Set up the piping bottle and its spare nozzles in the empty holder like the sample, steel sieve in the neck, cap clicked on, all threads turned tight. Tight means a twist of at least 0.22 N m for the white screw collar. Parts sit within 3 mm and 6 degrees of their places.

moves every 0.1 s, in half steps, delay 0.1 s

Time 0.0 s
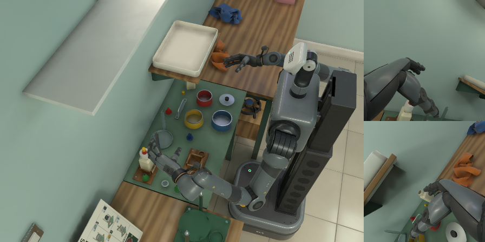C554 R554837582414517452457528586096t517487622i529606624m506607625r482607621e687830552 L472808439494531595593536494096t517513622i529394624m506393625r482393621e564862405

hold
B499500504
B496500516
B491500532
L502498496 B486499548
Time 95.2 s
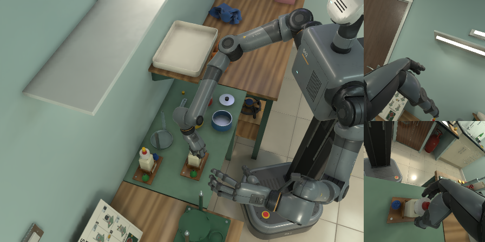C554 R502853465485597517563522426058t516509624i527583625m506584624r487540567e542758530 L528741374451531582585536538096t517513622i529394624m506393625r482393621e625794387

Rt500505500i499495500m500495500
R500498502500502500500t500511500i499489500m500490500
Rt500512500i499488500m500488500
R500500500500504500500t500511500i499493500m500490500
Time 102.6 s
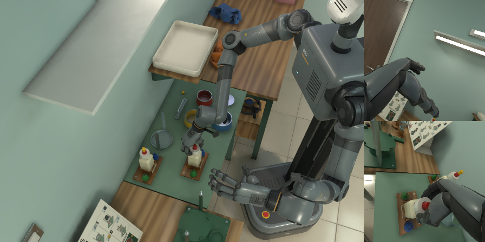C554 R502854465522598505406522475041t516518623i526575624m506576624r487541561e550769547 L528741374451531582585536538096t517513622i529394624m506393625r482393621e625794387

R502500504502598498500r500500497
R502498502502598498500
R502498502500600500500
R504498502500600500500r500501499e515526445
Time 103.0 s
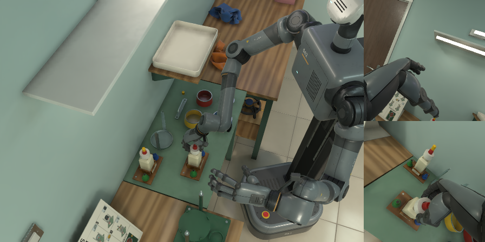C554 R502854465521597491409523536041t516518623i526575624m506576624r487541558e553774541 L527741374451531582586536538096t517513622i529394624m506393625r482393621e625794387

R504498502500600498500
R504498500500594498500
R506500500500570498500r500501499
R504500498502540498500
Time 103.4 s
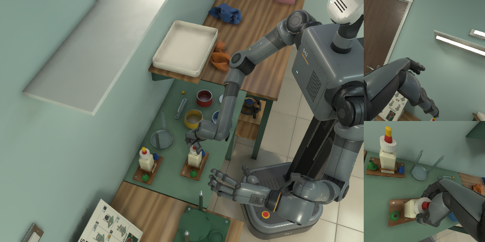C554 R502854465510597479454523586041t516518623i526575624m506576624r487542557e557780529 L527741374451531582585536538096t517513622i529394624m506393625r482393621e625794387

R502500498500518498500
R500498498500508500500
hold
hold
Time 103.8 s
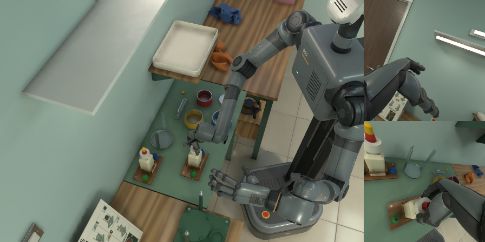C554 R502854465507598479466522591041t516518623i526575624m506576624r486542557e558781524 L527741374451531582586536538096t517513622i529394624m506393625r482393621e625794387

hold
Rt501510499i500495500m500494499
R500498500498496498500t500501500i500499500m500499500
R500498500498486498500t500499500i500501500m500501500e493494514
R500500500500474500500t500499500i500502500m500502500
R500500500500444500500t500499500i500502500m500502500
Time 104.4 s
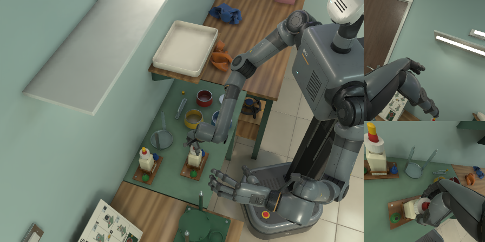C554 R502854465509597479459523588044t516516624i526577625m506577625r486542557e557780526 L528741374451531582585536538096t517513622i529394624m506393625r482393621e625794387

R498500500498414500500t500498500i500502500m500502500
R498502502500398500500t500493500i501507500m500506500r500499504e480476567
R500502500500396500500i501506500r500499505
R500500498500396500500i500504500r500499505
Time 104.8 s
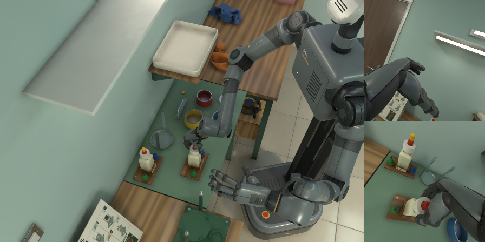C554 R502854465519597487419523555050t516514624i527580625m506580625r487542557e554777535 L528741374451531582585536538096t517513622i529394624m506393625r482393621e625794387

R500500496498398500500t501499500r500499505e483464549
R500502496498398500500r500499505
R500500498498396500500
R500500498500396500500e477454519
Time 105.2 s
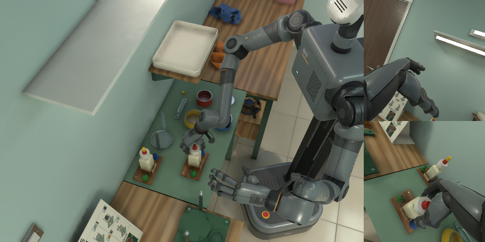C554 R502854465522597504404523483058t517510624i527584625m506584625r487540564e550770545 L528741374451531582585536538096t517513622i529394624m506393625r482393621e625794387

R500500498498398500500r500500501
R498498498498406500500
R498496498500410500500e465438474
R500494500500416500500
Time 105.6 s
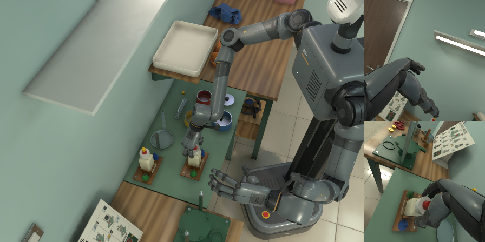C554 R502854465512598519448522417058t517510624i527584625m506584625r487540567e543757545 L528741375451531582585536538096t517513622i529394624m506393625r482393621e625794387

R500494500500418500500
R502498498500420500500
R502498498500414500500
R504498500500406500500
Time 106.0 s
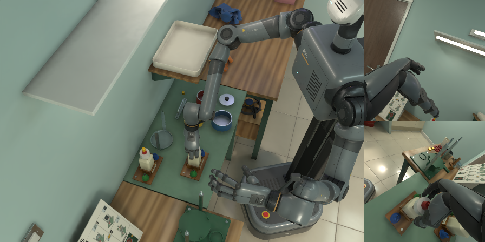C554 R502854465498597522505522403058t517510624i527584625m506584625r487540567e541754538 L528741374451531582585536538096t517513622i529394624m506393625r482393621e625794387

R504498500500402500500
R504500502500398500500
R502500502500398500500e504510426
R502500502502398500500
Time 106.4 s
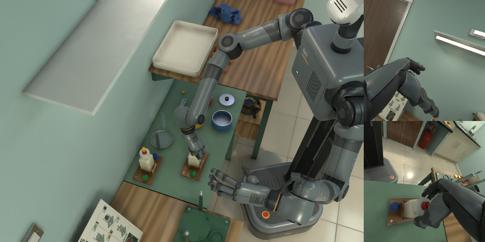C554 R502854465485598516562522425058t517510624i527584625m506584625r487540567e542758530 L528741375451531581585536538096t517513622i529394624m506393625r482393621e625794387

R502500502502422500500
R500500502502452500500
R498498502502476502500
R500500502500490502500
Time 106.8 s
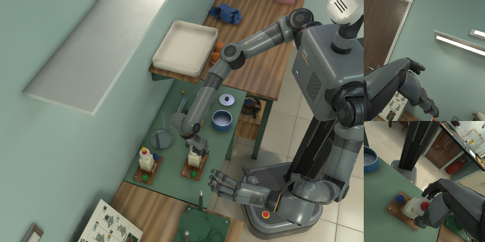C554 R502854464479598506594522472058t517510624i527584625m506584625r487540567e544759517 L528741374451531582585536538096t517513622i529394624m506393625r482393621e625794387

hold
hold
hold
hold
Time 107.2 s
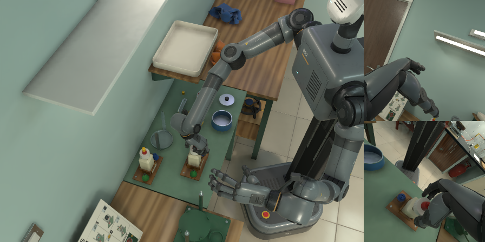C554 R502854465478597505594523474058t517510624i527584625m506584625r487540567e544759518 L528741374451531582585536538096t517513622i529394624m506393625r482393621e625794387

hold
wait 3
Rt500504500i500496500m500495500
R500500500500502500500t500510500i499490500m500490500
R500500500500504500500t500512500i499488500m500488500
